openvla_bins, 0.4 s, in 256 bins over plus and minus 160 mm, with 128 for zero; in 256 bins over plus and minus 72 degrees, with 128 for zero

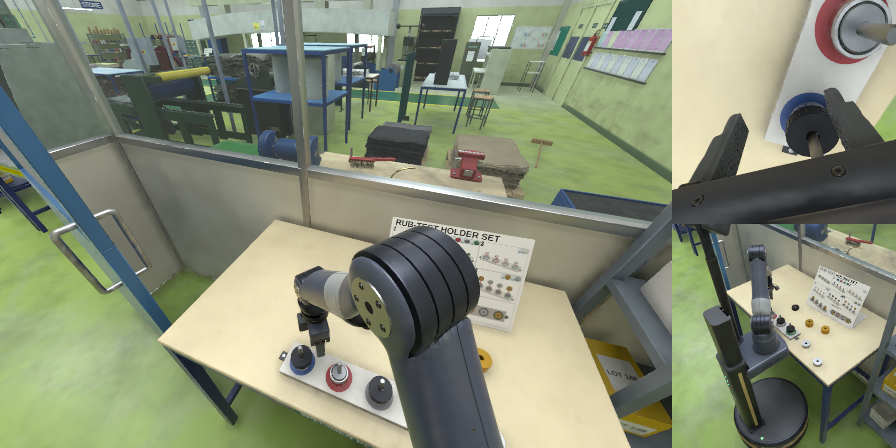R -50 313 683, 0 80 60, 25 58 -77, 70. Base. Camera 753, 0 -80 -61

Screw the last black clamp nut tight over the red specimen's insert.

197 115 177 128 91 100 162 128 128 128
